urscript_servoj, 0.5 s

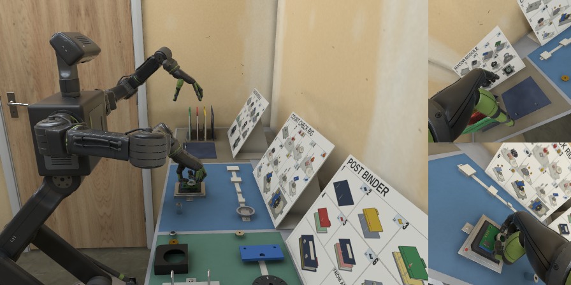R joints 92 30 -101 123 -130 85 -82, 432 -54 34, -1 0 -100, 100 0 -1, 11, tips 17 28 106, 18 64 108, 6 44 68, -10 41 61, -21 40 55. L joints 97 81 -58 113 86 -93 31, 413 384 264, 1 0 -100, -100 0 -1, 96, tips 15 12 123, 21 -106 124, 4 -106 125, -13 -107 122, -28 -104 102. Torso joints 373. Base. Camera 446 -1166 565, 6 95 -32, 100 -6 1
servoj([1.6129, 0.5190, -1.7609, 2.1489, -2.2760, 1.4772, -1.4294]) # right
rq_move(227) # right
set_thumb([0.017, 0.028, 0.106]) # right
set_index([0.018, 0.064, 0.108]) # right
set_middle([0.006, 0.044, 0.068]) # right
set_ring([-0.010, 0.041, 0.061]) # right
set_little([-0.021, 0.040, 0.055]) # right
servoj([1.6856, 1.4115, -1.0132, 1.9748, 1.5022, -1.6225, 0.5375]) # left
rq_move(0) # left
set_thumb([0.015, 0.012, 0.123]) # left
set_index([0.021, -0.106, 0.124]) # left
set_middle([0.004, -0.106, 0.125]) # left
set_ring([-0.013, -0.107, 0.122]) # left
set_little([-0.028, -0.104, 0.102]) # left
set_torso([0.373])
set_base([0.000, 0.000, 0.0000])

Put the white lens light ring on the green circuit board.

servoj([1.6080, 0.4787, -1.7621, 2.1122, -2.2538, 1.4883, -1.4373]) # right
rq_move(233) # right
set_thumb([0.017, 0.029, 0.105]) # right
set_index([0.018, 0.062, 0.107]) # right
set_middle([0.006, 0.044, 0.069]) # right
set_base([0.000, 0.000, 0.0002])
